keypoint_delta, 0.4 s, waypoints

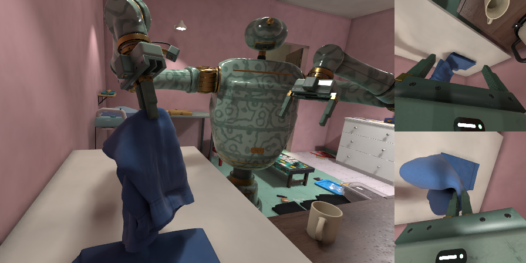R -88 63 401, 31 90 -32, 63 -44 -64, 7. L 316 75 601, -40 86 -31, 60 -1 -80, 110. Base. Camera 1227, 2 22 97, 100 -7 0

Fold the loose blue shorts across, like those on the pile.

R510500473499495480489497483 L500500500
